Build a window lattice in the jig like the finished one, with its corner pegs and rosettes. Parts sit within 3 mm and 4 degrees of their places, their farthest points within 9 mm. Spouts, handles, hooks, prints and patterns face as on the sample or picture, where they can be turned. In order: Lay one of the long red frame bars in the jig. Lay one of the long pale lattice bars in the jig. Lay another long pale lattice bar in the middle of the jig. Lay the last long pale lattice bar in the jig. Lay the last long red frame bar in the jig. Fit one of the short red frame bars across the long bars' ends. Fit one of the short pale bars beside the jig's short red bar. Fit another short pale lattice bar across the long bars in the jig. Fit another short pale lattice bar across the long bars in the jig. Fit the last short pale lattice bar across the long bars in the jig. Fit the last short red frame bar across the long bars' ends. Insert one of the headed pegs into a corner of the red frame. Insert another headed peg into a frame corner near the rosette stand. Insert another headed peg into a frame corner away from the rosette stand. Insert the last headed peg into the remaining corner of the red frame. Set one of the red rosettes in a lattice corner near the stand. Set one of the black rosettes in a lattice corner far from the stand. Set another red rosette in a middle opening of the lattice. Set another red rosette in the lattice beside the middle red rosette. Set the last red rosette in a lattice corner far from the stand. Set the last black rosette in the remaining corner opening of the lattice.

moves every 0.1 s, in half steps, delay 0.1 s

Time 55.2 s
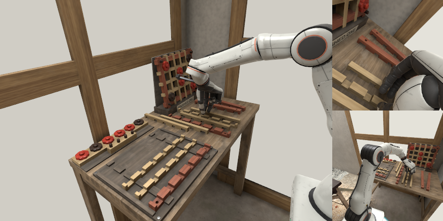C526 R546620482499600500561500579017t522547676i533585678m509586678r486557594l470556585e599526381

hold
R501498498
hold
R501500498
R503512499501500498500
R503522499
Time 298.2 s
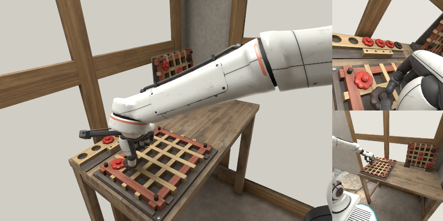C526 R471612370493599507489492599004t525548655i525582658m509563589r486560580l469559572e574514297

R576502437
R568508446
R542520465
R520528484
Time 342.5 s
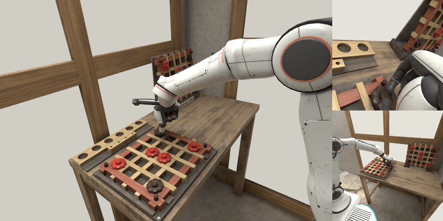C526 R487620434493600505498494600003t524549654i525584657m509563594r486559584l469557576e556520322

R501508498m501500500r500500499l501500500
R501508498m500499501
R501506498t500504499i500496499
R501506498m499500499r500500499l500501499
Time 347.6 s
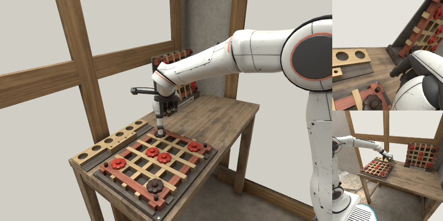C526 R487609434493600505497494600099t521485675i521648676m509562605r486557593l470555584e559518319

hold
hold
hold
R502498482500492500500t500507502i500489502
R501498465500484500500t500512502i500483502
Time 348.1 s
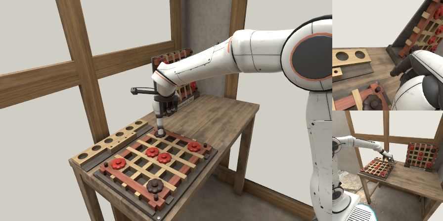C526 R487609433493600505495494600097t521486676i521646677m509562605r486557593l470555584e559518318

R500498452500480500500t500514501i500484501
R500498445498476499500i500488500
R500498441499474497500i500489500
R500498441499474497500i500488500
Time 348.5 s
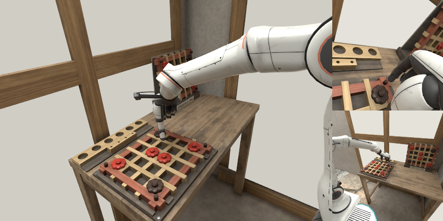C526 R486609421493600505477494597071t521501679i521626678m509562605r486557593l470555584e565515310

R500498441498474499500t500501498i500488500
R500498441497472501500t500508500i500488500
R499498442498472499500t500511500i500495500
R499498442498474499500t500511500i500495500
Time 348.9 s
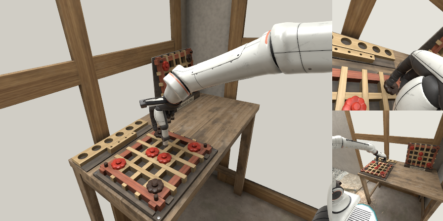C526 R486609409494600504458494591058t521507677i521612678m509562605r486557593l470555584e571514303

R498498440498474499500t500510500i500496500
R497498441497474501500t500510500
R497498441497472501500t500511500i500498500
R499500442497472498500t500501500i500497500
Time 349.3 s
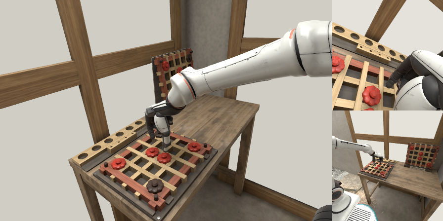C526 R485608394495600503438495579042t521521677i521608678m509562605r486557593l470555584e577514296

R499498442497474498500t500503499i500494499m500500497r500501498l500501498
R497498441498474499500t500503500i500501500m499500500r500500501l500500501
R498498440498474499500i500499500r500500501l500500501
R500498441497474501500i500504500m500500502
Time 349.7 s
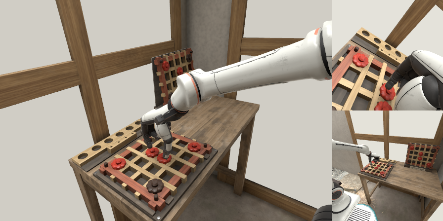C526 R484608383496600502426496567039t521524677i521606678m508562605r486557594l470555584e582514291

R500498441496472500500
R497498441497472498500i500502500
R497500441497474498500
R497498441498474499500
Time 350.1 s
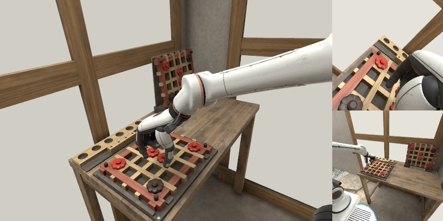C526 R484608370497600501414497551040t521524677i521608678m509562605r486557594l470555585e586515286

R499498442498474499500
R498500444497474498500
R499512461496482500500
R500524478497490501500
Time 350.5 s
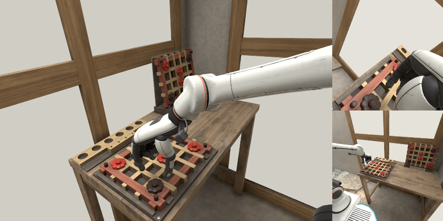C526 R483609358498600500406498535040t521524677i521608678m509562605r486557594l470555585e589515284

R501518491
hold
hold
hold
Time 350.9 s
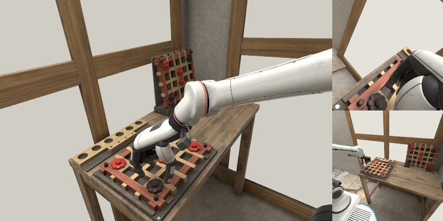C526 R483612357498600500406498533040t521524677i521608678m509562605r486557594l470555585e589515284

hold
R500500500
hold
R500500500
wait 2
R501514503501500498500
R500530504
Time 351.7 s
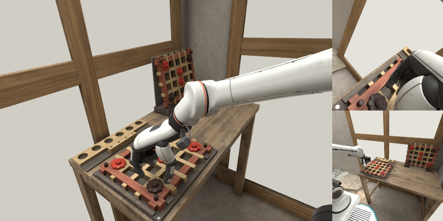C526 R483614358499600500406499533040t521524677i521608678m509562605r486557594l470555585e588515285

R501532503499500497500
R501524503
R500518500
R500516500
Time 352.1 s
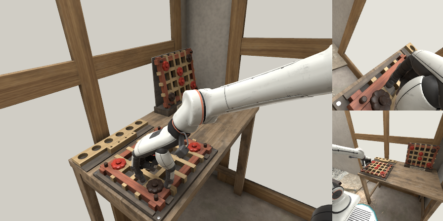C526 R483619358500600500406500533040t521524677i521608678m509562605r486557594l470555585e586515287

R500510500
hold
hold
Rt500507500i500495500
Rt500513500i500489500
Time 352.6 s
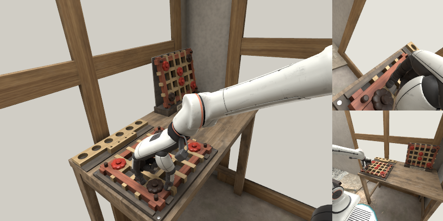C526 R483620358500600500406500533036t521527677i522606678m509562605r486557594l470555585e585514288

Rt500513500i500488500
Rt500503500i500499500
Rt500506498i501494498m500500499r500500499l500500499
Rt501515496i502485496m500500496r500500496l501500496
Rt502524494i503476494m500499495l501501496
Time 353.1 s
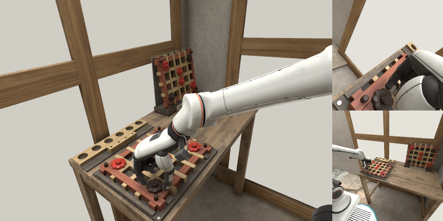C526 R483620358500600500406500533032t521530677i521605678m509562605r486557593l470555584e585514288

Rt502525494i503474494m500500495r500500496l501501496
Rm500500495r500500496l501501496
Rm500500496r500500496
Ri504473494m500500496r500501496l500501497
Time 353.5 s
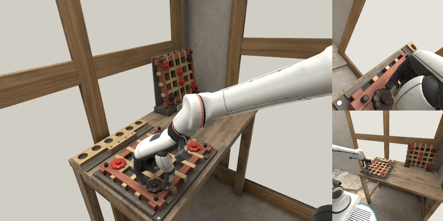C526 R483620358500600500406500533030t522532676i521604678m509562597r486557587l470557578e586515288

R502500501m500500496r499501496l500501497
Rm500500496r499501496l500501497
Rt500524495m500500496r499501496l500501497
Rt500523495m500501496l500501497
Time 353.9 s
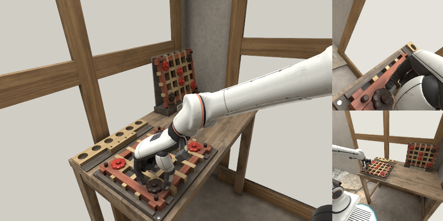C526 R483620358500600500406500534030t523532676i521605678m509562593r486557583l470558575e586515288

Rr500502498l500501498
Rm500502498r500502498
hold
Rm500501499r499502499
hold
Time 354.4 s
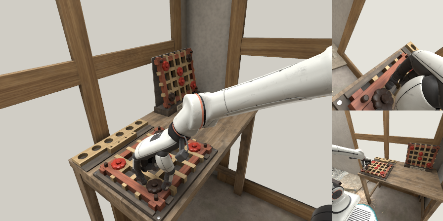C526 R483620358500600500406500534031t522532676i521605678m509564589r486561579l469559572e586515288

Rt499523495
hold
Rr501501499l500500499
hold
hold
hold
Rl500500501
hold
hold
hold
Rr499500500l501500500
Rt499523495
hold
hold
hold
hold
hold
Rt498523495
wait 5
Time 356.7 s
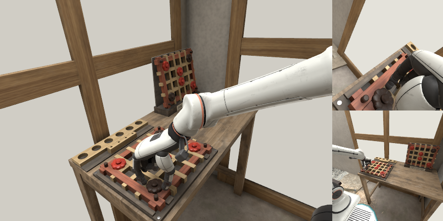C526 R483620358500600500406500534031t522532676i521605678m509564589r486561579l468559572e586515288

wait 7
Ri504472493
hold
hold
hold
R500500500500496500500
R500500500500494500500
R500500500500494500500
R500500500500492500500
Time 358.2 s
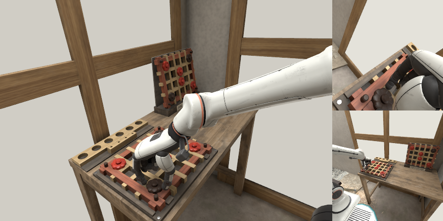C526 R483620358500600500405500531031t522532676i521605678m509564589r486561579l468559572e585514288

R501500498500492500500
R501500498500492500500
R501500498500492500500
hold
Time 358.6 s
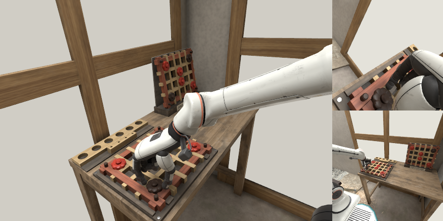C526 R483620358500600501404500527031t521532676i520605678m509564589r486561579l468559572e585514288

Rt499511498i502486498r501500500l499500500
Rt500499500i501500500
Ri500501500
Rt500498500i500502500
Rt500498500i500502500r499500500l501500500
Rt500497500i500503500
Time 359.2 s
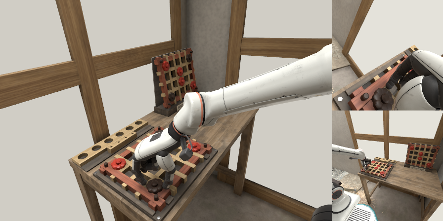C526 R483620358500600501404500526034t520529676i520606678m509564589r486561579l468559572e585514288

Rt500496500i500505500
Rt501496500i501506500
Rt501498500
Ri501505500
Ri500505500
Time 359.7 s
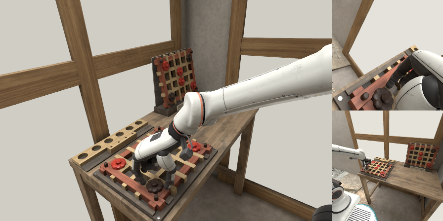C526 R484620358500600501404500527039t521526676i520610678m509564589r486561579l468559572e585514288

Rt500501500i500505500
hold
hold
R502490501
R502474501i500500501
